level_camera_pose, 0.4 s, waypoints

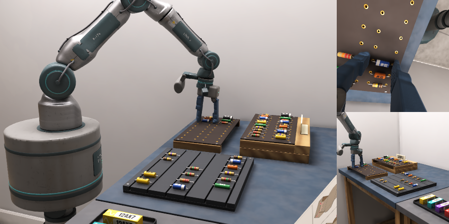R 132 369 1445, -11 99 4, -92 -12 37, 56. Camera 394, 0 23 97, 100 1 0
R533592611489599504408488537056

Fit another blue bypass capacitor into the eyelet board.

R534584603
